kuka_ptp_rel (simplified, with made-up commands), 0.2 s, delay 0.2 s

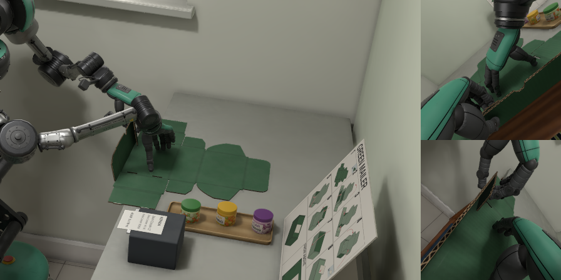R joints 58 18 -45 75 69 -73 -59, 583 -11 12, 20 1 -98, 0 100 1, 96, tips 15 -18 120, 22 111 121, 4 112 123, -13 113 118, -28 110 98. L joints 32 31 -41 126 6 -80 45, 499 71 53, 24 -5 -97, -96 12 -25, 12, tips 14 -34 123, 20 -61 125, 4 -62 124, -12 -58 122, -28 -61 109. Torso joints 221. Base. Camera 841 -1755 975, -6 89 -45, 99 12 11

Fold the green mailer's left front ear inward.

L: GRIP(0.3)
L: SET_thumb({thumb_x 0.6, thumb_y -3.7, thumb_z -1.0})
L: SET_index({index_x -0.1, index_y 3.0, index_z -0.6})
L: SET_middle({middle_x 0.0, middle_y 1.9, middle_z 0.0})
